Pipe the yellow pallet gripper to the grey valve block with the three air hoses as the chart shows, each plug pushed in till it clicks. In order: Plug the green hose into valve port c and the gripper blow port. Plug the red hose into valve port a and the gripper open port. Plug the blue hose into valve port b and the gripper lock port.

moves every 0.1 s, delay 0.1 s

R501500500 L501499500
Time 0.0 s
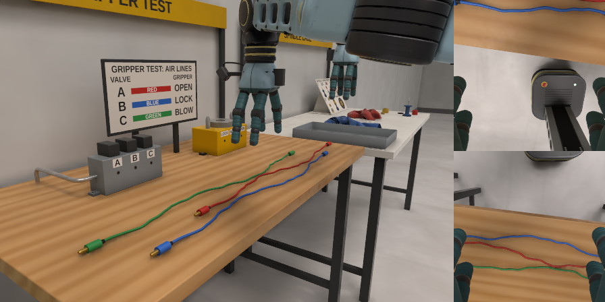C514 R582514497501600500452500412112t519434631i519566631m481566631r481434631e652454528 L512527416500600500548500588111t519566631i519434631m481434631r481566631e542482346

L502500500
L504501502502499498500
L509502506505499495500
L515503511509497492500e501501497
R501499499 L522503517513496488500e502499495
L528502522517493484500e503500492
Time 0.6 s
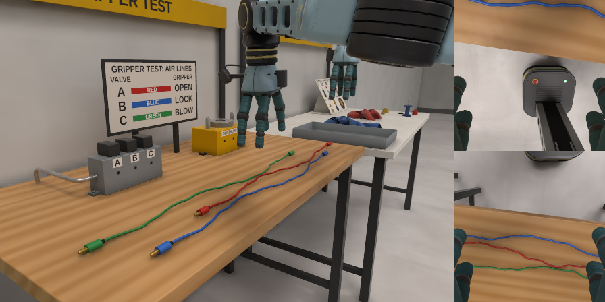C514 R582514497501600500452500412112t519434631i519566631m481566631r481434631e652454528 L515528419507600507545491589111t519566631i519434631m481434631r481566631e542483346

L534498527521490479500e503502491
L537493531524487474500e504506488
L539485535527483469500e505504487
L536475537528478464500e506506485
L529464538529472459500e507506484
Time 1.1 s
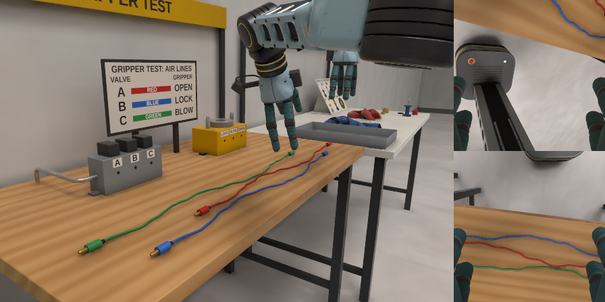C514 R582514497501600500452500412112t519434631i519566631m481566631r481434631e652454528 L531525433536584541518451585111t519566631i519434631m481434631r481566631e544483341

L518455536528467454500e508506483
L501449532527462449500e510505481
L482447525525457444500e511506480
L461452515522453439500e513508478
L442465503518450434500e513507480
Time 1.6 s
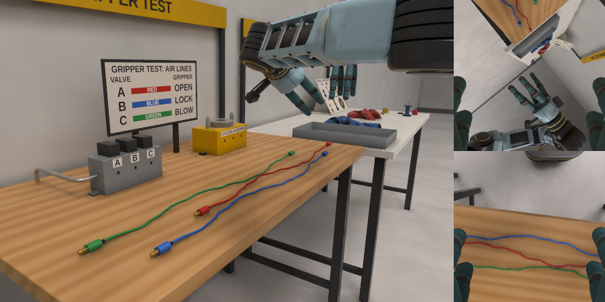C514 R582514497500600500452500412112t519434631i519566631m481566631r481434631e652454528 L534503448541527587435441549111t519566631i519434631m481434631r481566631e547485333

L427485488514449430500e514508480
L420509474509448426500e516507479
L423536460505449423500e516510480
L436562449502451420500e517509479
L456584440498453418500e517508480
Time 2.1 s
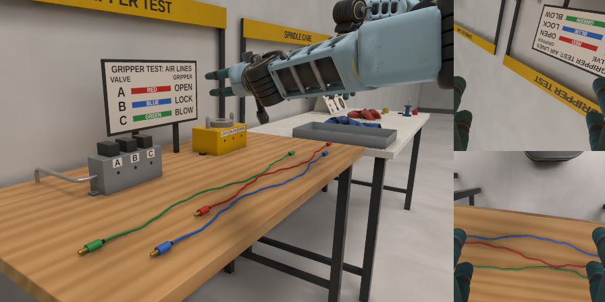C514 R582514497501600500452500412112t519434631i519566631m481566631r481434631e652454528 L501503441476503597410537476111t519566631i519434631m481434631r481566631e553488324

L480599433494454416500e518507480
L506602428489457417500e518506482
L523589427485461425500
L531566429481466437500
L529541431478472450500
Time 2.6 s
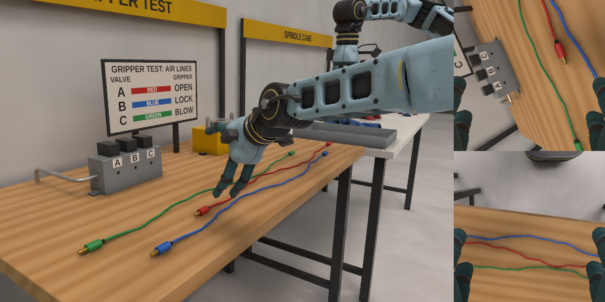C514 R582514497501600500452500412112t519434631i519566631m481566631r481434631e652454528 L494541414455558569513580441111t519566631i519434631m481434631r481566631e561491315

L522520433477476462500
L517505436476479470500
L513496438477481476500
L512489443478483480500
L512486448480485484500
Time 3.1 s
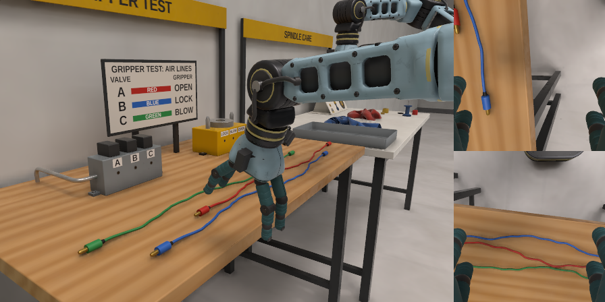C514 R582514497501600500452500412112t519434631i519566631m481566631r481434631e652453528 L503552382483595527573530439111t519566631i519434631m481434631r481566631e565490312

L512484455483487487500
L511485463486489489500
L510487471489491491500
L508490479491493493500
L506493487
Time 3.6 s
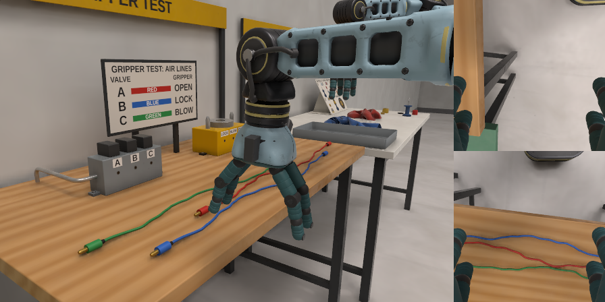C514 R582514497501600500452500412112t519434631i519566631m481566631r481434631e652453528 L508546364497600504586504450111t519566631i519434631m481434631r481566631e567490311

L503496494497498498500
L502498498
hold
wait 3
L502499501
L503498501
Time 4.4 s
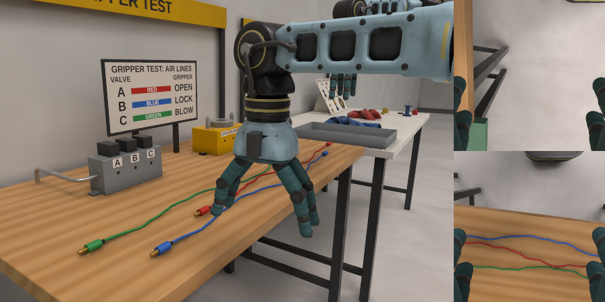C514 R582514497501600500452500412112t519434631i519566631m481566631r481434631e652453528 L508545361500600500588500452111t519566631i519434631m481434631r481566631e567489311

hold
hold
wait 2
R501500497498499501500
R500502489493497502500
R499504477485494503500e502504503
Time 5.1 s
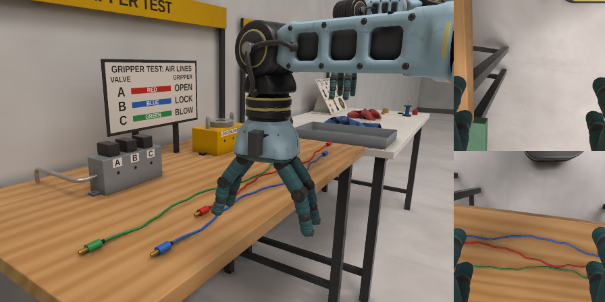C514 R582514496500600499453500412112t519434631i519566631m481566631r481434631e652454528 L509545361500600500588500452111t519566631i519434631m481434631r481566631e567489311

R496503464476491506500e503506504
R492499452468490510500e505509506
R487491443460491515500e507513509
R481479440455494521500e509517511
R472465445451500527500e511519512
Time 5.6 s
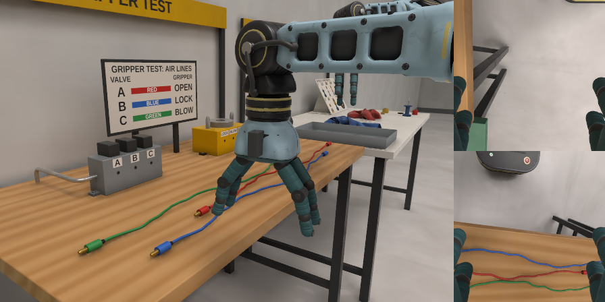C514 R578514479491593464466463414112t519434631i519566631m481566631r481434631e653456530 L509545361500600500588500452111t519566631i519434631m481434631r481566631e567489311

R462453459450509532500e513522512
R452446482453521534500e515524512
R444449513459534532500e517526512
R442463546468546526500e519527512 L501499500
R447489576478556515500e520528511
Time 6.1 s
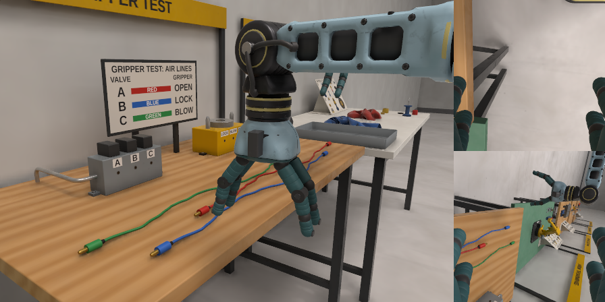C514 R559494463448537423488408463112t519434631i519566631m481566631r481434631e658464534 L509545361500600500588500452111t519566631i519434631m481434631r481566631e567490311

R462522596489561501500e520528509
R486557604498560484500e521527507
R515585599504553468500e522525505
R543602584506544454500e521521504
R565602566502536445500e516514502
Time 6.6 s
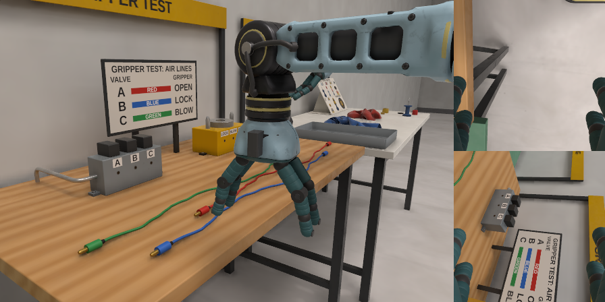C514 R543501498406525477476403492112t519434631i519566631m481566631r481434631e667475538 L509545361500600500588500452111t519566631i519434631m481434631r481566631e567489311

R577588550495531442500e508505500
R581567534490528444500e504499500
R579546521487525449500e499494499
R572528510486522456500e498492499
R562514502487518463500e496491499
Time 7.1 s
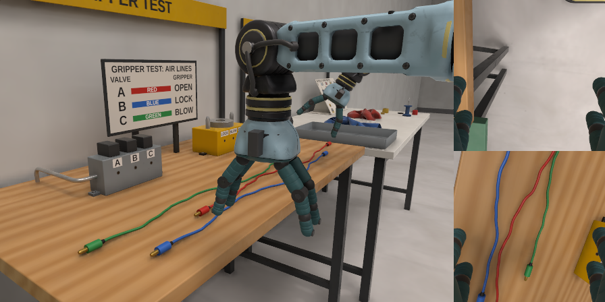C514 R576541525456589512415455527112t519434631i519566631m481566631r481434631e673479538 L509545361500600500588500452111t519566631i519434631m481434631r481566631e567489311

R550505498489513470500e495492499
R537500496491509477500
R524499496494505485500
R512498498497503492500
R505499499
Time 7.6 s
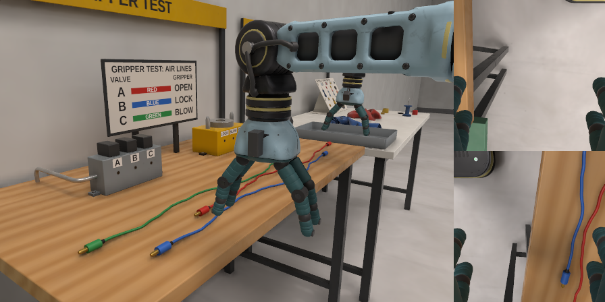C514 R597545524497600501412497548112t519434631i519566631m481566631r481434631e673477538 L509545361500600500588500452111t519566631i519434631m481434631r481566631e567490311

hold
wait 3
R502499500
hold
hold
hold
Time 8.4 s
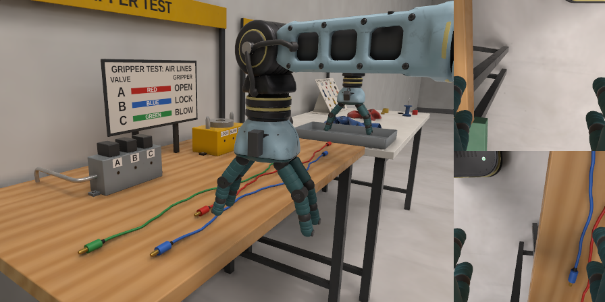C514 R598545524500600500413500549112t519434631i519566631m481566631r481434631e673477538 L509545361500600500588500452111t519566631i519434631m481434631r481566631e567490311

B502500499
B509501497
R501500500 B518502495
B528504492
B536505489
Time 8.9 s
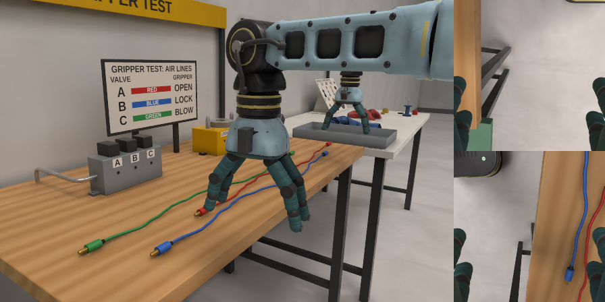C514 R596544526500600500413500550112t519434631i519566631m481566631r481434631e670477539 L504544365499600500587501451111t519566631i519434631m481434631r481566631e562489313

B544505487
B549505485
B553506484
B554507484
B555507484
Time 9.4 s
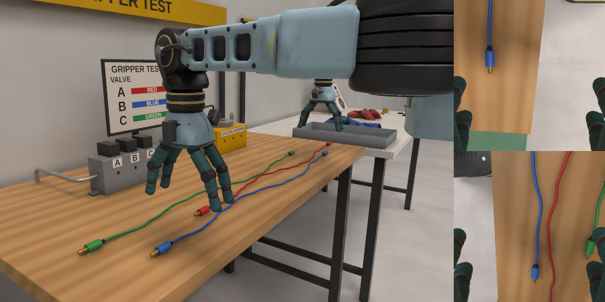C514 R579545538500600500416500554112t519434631i519566631m481566631r481434631e654477547 L480545381500600500585500447111t519566631i519434631m481434631r481566631e535489327

B554506484
B550505485
B545505486
B539505488
B531504490
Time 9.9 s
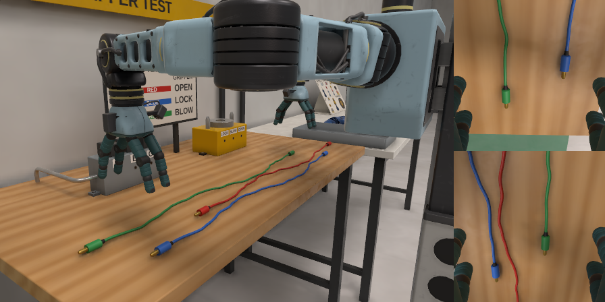C514 R559545554500600500420500559112t519434631i519566631m481566631r481434631e636477557 L450545404500600500581500441111t519566631i519434631m481434631r481566631e504490345

B522503493
B513502496
hold
hold
hold
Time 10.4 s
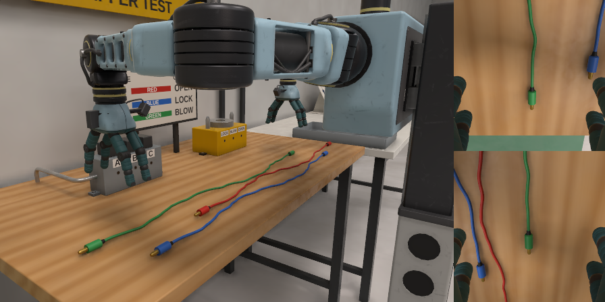C514 R554545559500600500421500561112t519434631i519566631m481566631r481434631e630477561 L442545410500600500580500440111t519566631i519434631m481434631r481566631e493490352

hold
hold
hold
hold
hold
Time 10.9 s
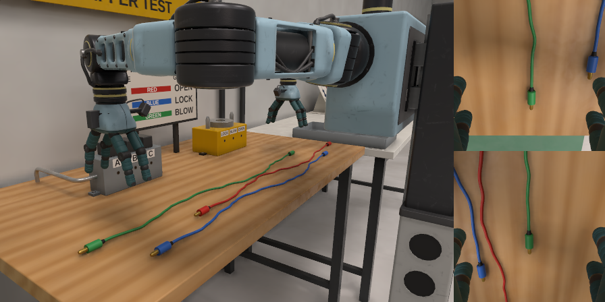C514 R554545559500600500421500561112t519434631i519566631m481566631r481434631e630477562 L442545410500600500580500440111t519566631i519434631m481434631r481566631e493490352

R503509500t500503500i500496500m500496500r500504500 L500509497t500497500i500504500m500504500r500496500
R503521502t500512500i500488500m500488500r500512500e498510502 L498521494t500488500i500512500m500512500r500488500
R504533503t500512500i500488500m500488500r500512500e500518503 L496533490t500488500i500512500m500512500r500488500
R505540504500499500500t500511500i500489500m500489500r500511500e500521503 L495539488t500489500i500511500m500511500r500489500
R507542504t500511500i500489500m500489500r500511500e500520502 L496541487500499500500t500489500i500511500m500511500r500489500
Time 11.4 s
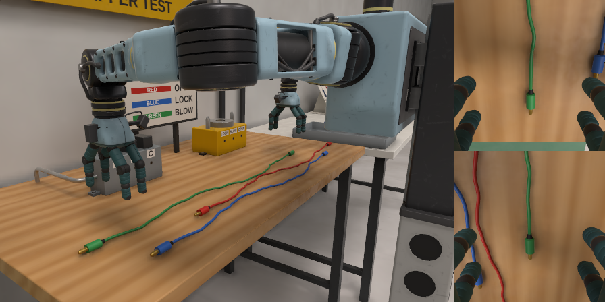C514 R555553559500600500421501561094t519445631i519555631m481555631r481445631e629480562 L441553408500600500580500440094t519555631i519444631m481444631r481555631e493490352

R507540504t500511500i500489500m500489500r500511500e500519502 L497540488t500489500i500511500m500511500r500489500
R505533503t500511500i500489500m500489500r500511500 L497533490500499501500t500489500i500511500m500511500r500489500
R504526502t500511500i500489500m500489500r500511500 L497525492t500489500i500511500m500511500r500489500
R503515501t500511500i500489500m500489500r500511500 L499515495t500489500i500511500m500511500r500489500
Rt500511500i500489500m500489500r500511500 Lt500489500i500511500m500511500r500489500
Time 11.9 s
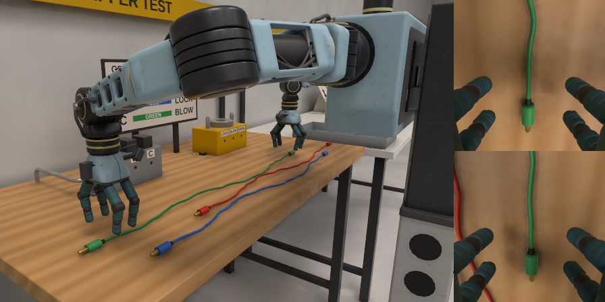C514 R557568561500600500420501560063t519461631i519541632m481541632r481459632e629487563 L439568404500600500581500441063t519539631i519459631m481459631r481541632e492492353

Rt500512500i500488500m500488500r500512500 Lt500488500i500512500m500512500r500488500
Rt500511500i500488500m500488500r500512500 Lt500489500i500512500m500512500r500488500
Rt500506500i500493500m500493500r500507500 Lt500494500i500507500m500507500r500493500
Rt500504499i500494499m500494499r500506499 Lt500496499i500506499m500506499r500494499
R501500500t500504499i500494499m500494499r500506499 Lt500496499i500506499m500506499r500494499
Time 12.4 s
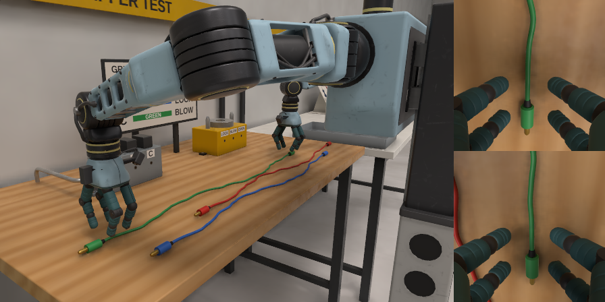C514 R557569561500600500420500560035t519476632i519527632m481527632r481473632e629488563 L439569403500600500581500441035t519524632i519473632m481473632r481527632e492492353

R500502499t500509497i500487496m500487496r500513496 L500501501t500490497i500514496m500514496r500486496
R500504498t500503500i500495499m500495499r500505499 L500503501t500497500i500505499m500505499r500494499
R500505499t500498501i500501501m500501501r500499501 L500505500t500503501i500499501m500499501r500501501
R501505500 L500505499
R502505501i500504501m500504501r500496501 L499505498r500505501
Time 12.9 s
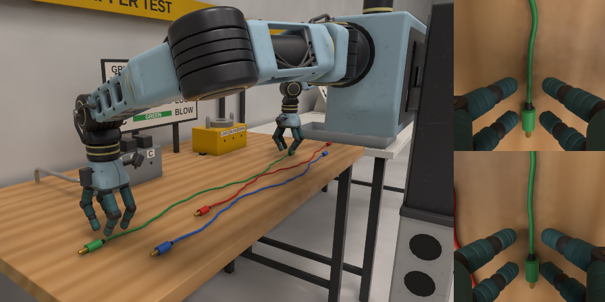C514 R556570560500600500420500560023t519480631i519520630m481520630r481480630e628488563 L439570404500600500581500441023t519520631i519481630m481481630r481519630e492492353

R503505502 L499505498t500501500
R503505502t500499500 L499504497
R503505503 L499504497i500499500m500499500
R503505503 L499504496
R503504503 L499504497
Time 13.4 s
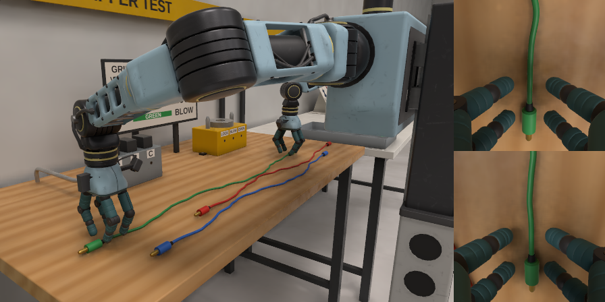C514 R557573562500600500420500560029t519477631i519522631m481522631r481478631e628488563 L438573403500600500581500441028t519522631i519478631m481478631r481523631e491492353

R504504503501499500500 L499504497
R504504503 L499504497500501500500
R504504503 L498504496
R503504503e502505499 L498504496e499500502
R503505503 L499504496
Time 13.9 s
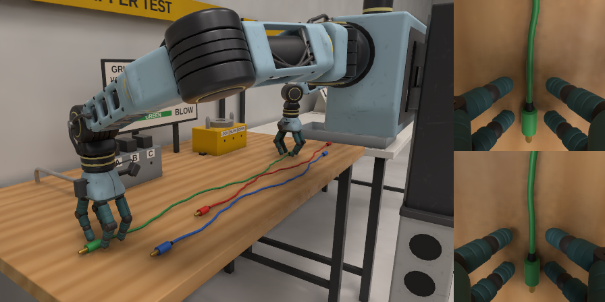C514 R558575563500600501420500559029t519477631i519522631m481522631r481478631e629489563 L437575401500600500580500440029t519522631i519477631m481477631r481523631e491493354

R503505503 L499504497
R503504503 L499504497
R504505503 L498505496
R504505503 L498505496
R500499499 L502499500
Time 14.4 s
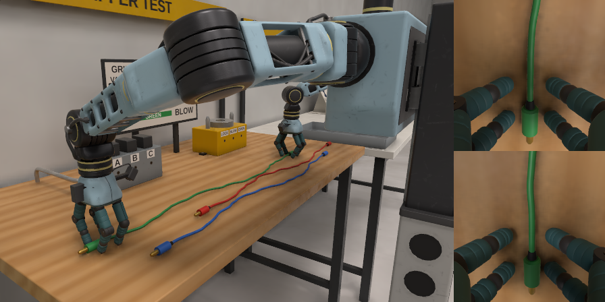C514 R559576564500600500420500559028t519478631i519522631m481522631r481478631e629491563 L436576400500600500580500440028t519522631i519478631m481478631r481523631e490493354

hold
hold
hold
hold
hold
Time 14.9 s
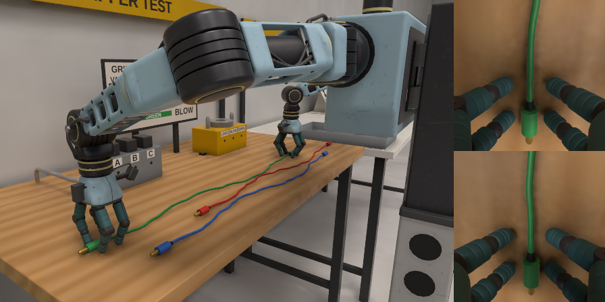C514 R559576564500600500420500559029t519477631i519522631m481522631r481478631e629491563 L436576400500600500580500440028t519522631i519478631m481478631r481522631e491493354

R501499500499500501500t500505500i500496500m500495500r500504500 Lt500495500i500505500m500505500r500496500
R501499500
Rt500505500i500496500r500504500 Lt500495500i500505500m500505500r500496500
Rt500505500i500496500m500495500r500504500 Lt500495500i500505500m500505500r500496500
R501499499t500505500i500496500m500496500r500504500 Lt500495500i500505500m500505500r500496500
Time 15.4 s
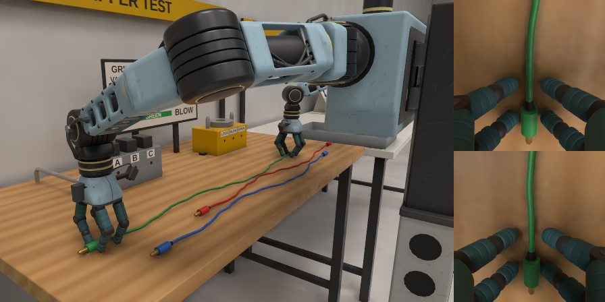C514 R559576564500600500420500559020t519483631i519519631m481518631r481482631e630491563 L436576400500600500580500440019t519517631i519482631m481482631r481519631e491493354

Rt500505500i500496500m500495500r500504500 Lt500495500i500505500m500505500r500496500
Rt500505500i500496500m500495500r500504500 Lt500495500i500505500m500505500r500496500
Rt500505500i500496500m500501500r500499500 Lt500495500i500505500m500501500r500501500
Rt500505500i500496500m500501500r500499500 Lt500495500i500505500r500501500
Rt500505500i500496501 Lt500495500i500505500m500500499
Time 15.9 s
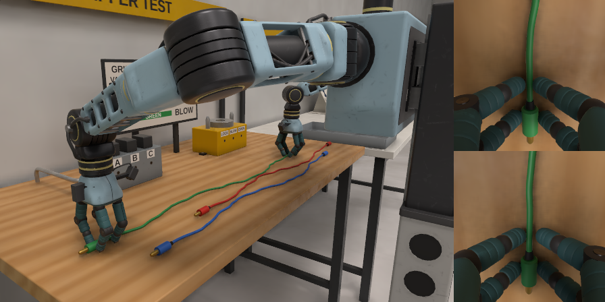C514 R559576564500600500420500559007t519490631i519513631m481515631r481484631e630491563 L436576400500600500580500440004t519510631i519489631m481485632r481517631e491493354

Rt500505500i500496500 Lt500494500i500506500
Rt500506500i500495500 Lt500493499i500507499
Rt500507499i500494500 Lt500492496i500511495m500509497r500491497
Rt500505499i500493499 Lt500480489i500529483m500527487r500473487
Rt500510495i500487494m500489496r500511496 Lt500470480i500542468m500540473r500460474
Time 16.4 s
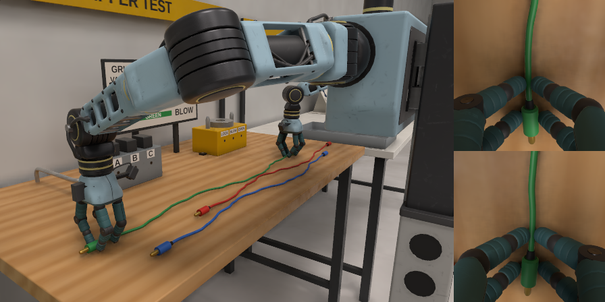C514 R559576564499600500420500559002t519494633i519512633m481516631r481483631e630491563 L436576400500600500580500440003t519509633i519490633m481487631r481515631e491493354

Rt500522487i500470482m500471485r500528486 Lt500467477i500545462m500543467r500457469
R501499500t500532477i500457466m500459471r500541472 L501498500r500458469
R499494500t500533475i500455462m500457467r500542469 L502488503
R497488500 L503475508t500467477
R495481500500494500500i500456463 L507462519500506500500
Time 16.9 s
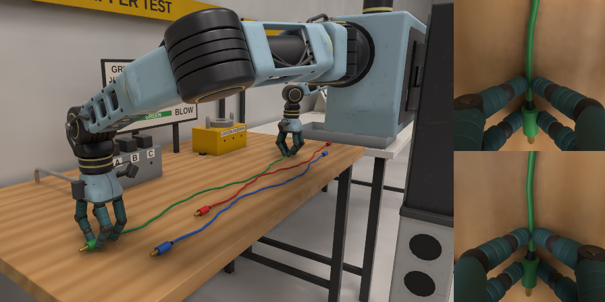C514 R559575564500600500420500559000t519494632i519510632m481513631r481488630e630491563 L436574401500600500580500440001t519508632i519491632m481488631r481514630e491493354

R493476501500486500500t500533476 L511456531500513500500
R489472502500476500500 L515461548500524500500
R482470503500468500500 L519471562500532500500
R474473505500464500500 L522484570500536500500
R467477506501462500500 L523493573500538499500e470497539
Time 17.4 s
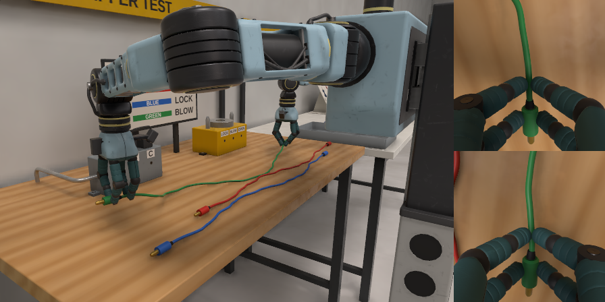C514 R554564565500600499405500533000t519494632i519510632m481513631r481488630e628488563 L442558419499600500559500419001t519508632i519491632m481488631r481514630e488491357

R462484506501461500500 L523498575500538499500e469497546
R458491507501461500500 L524499575500538500500e471496551
R457498508500461500500 L524499575501538500500e474498555
R459502509500461501500e455497499 L524499574501538500500e477498559
R463506510500461501500 L523500574501538500500
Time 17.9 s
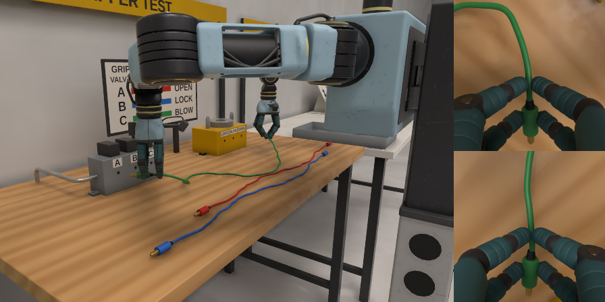C514 R536559569501600499403500474000t519494632i519510632m481513631r481488630e612485565 L452558452500600499506499400001t519508632i519491632m481488631r481514630e476490377

R468509510501461501500 L520502573501538500500
R475511510501462501500 L512508568501538500500
R480512509501463501500 L503513559501537500500
R486511508501468501500 L494516543501532500500
R490509506501475501500 L489516527501524500500
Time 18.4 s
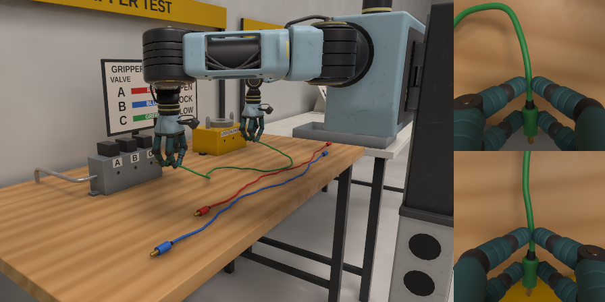C514 R523564574500600499433500426000t519495632i519510632m481513631r481488630e598487564 L458561481500600499450499413001t519508632i519491632m481488631r481514630e471491405

R495505503501485500500 L490511512501514500500
L494505503502507501500
hold
L500500498501500501500
R501499499500500501500
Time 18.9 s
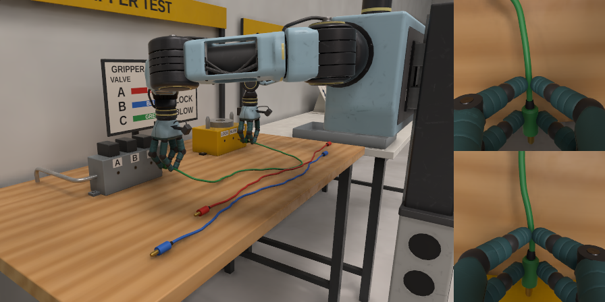C514 R521565575500600500447500415000t519495632i519510632m481513631r481488630e594489564 L455564487500600500436500423001t519508632i519491632m481488631r481514630e472494413

hold
hold
hold
hold
L500499498
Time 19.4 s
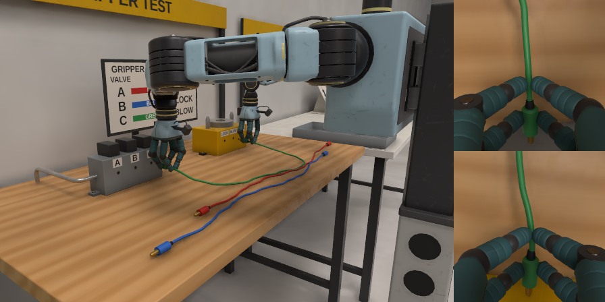C514 R521565575500600500447500415000t519495632i519510632m481513631r481488630e595489564 L455565487500600500436500423001t519508632i519491632m481488631r481514630e472494413

R501499498
L500500498
L500500498
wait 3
R500499500 L500499500
R498499501500501499500 L498499501
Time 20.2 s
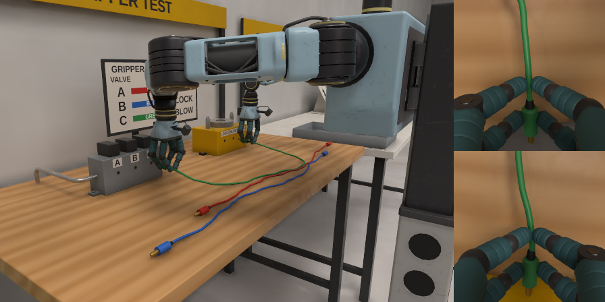C514 R521565575500600500447500415000t519495632i519510632m481513631r481488630e595489564 L455565486500600500436500423001t519508632i519491632m481488631r481514630e472494412

R496499502 L497499502
R495499503500502500500 L496499503500499500500
R494499502 L496499503
R495499503500502501500e490497496 L496499503500499500500
R495499503e489497497 L496499503
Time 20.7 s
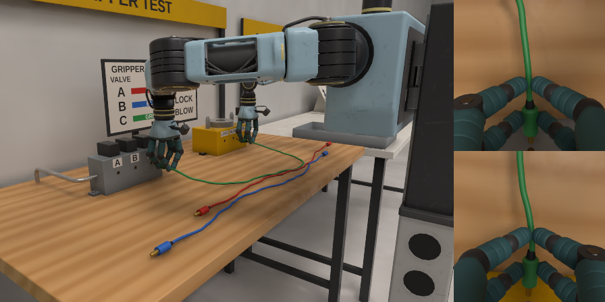C514 R519565576500600500446500416000t519495632i519510632m481513631r481488630e592489563 L453565487500600500437500422001t519508632i519491632m481488631r481514630e473495414

R495499503e491499497 L496499503
R496499502e491504498 L496499503
R496499503 L496499503e502498507
R496499502 L496499503
R496499502 L496499502
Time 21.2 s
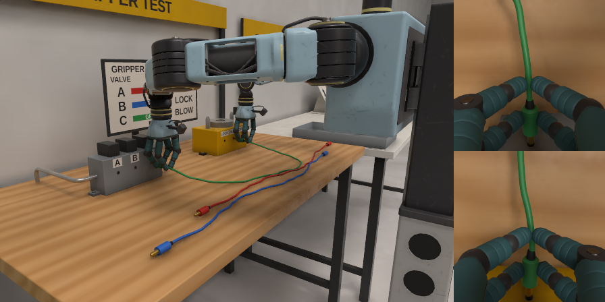C514 R517565578500600499445499416000t519495632i519510632m481513631r481488630e590489562 L451565489500600500437500422001t519508632i519491632m481488631r481514630e473495417

R496499502 L496500502
R496499503 L495499502
R495500503 L494499503
R494500504 L494500504
R493500504 L493500504
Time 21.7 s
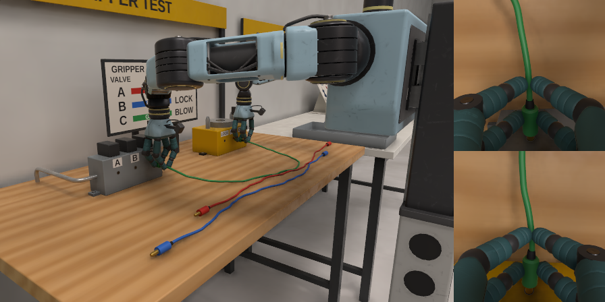C514 R515565579500600499445499416000t519495632i519510632m481514631r481488630e587489561 L450564490500600500437500422001t519508632i519491632m481488631r481514630e474494419

R493500505 L493500504
R493500504 L492500505
R492500506501500500500 L491500506
R490501507 L490500507
R490501507
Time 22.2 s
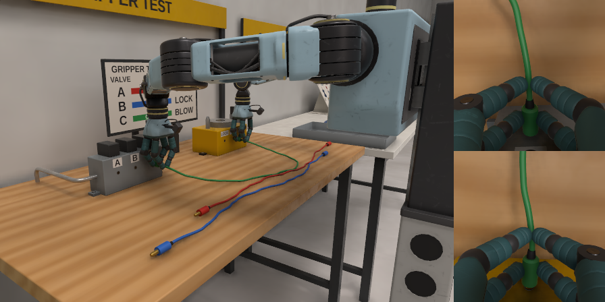C514 R514565580500600499445500416000t519495632i519510632m481514631r481488630e584490560 L448564491501600500437500422001t519508632i519491632m481488631r481514630e475495423

Rr500539470
hold
hold
hold
R495501503
